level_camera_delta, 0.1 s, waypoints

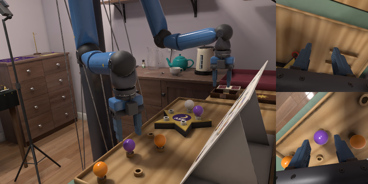R -53 331 660, 0 100 1, 87 0 49, 56. L 359 288 1008, -1 100 0, 89 0 -46, 48. Base. Camera 417, -2 29 96, 100 7 0

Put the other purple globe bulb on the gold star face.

R500530500500500500500 L500499499 B500500500
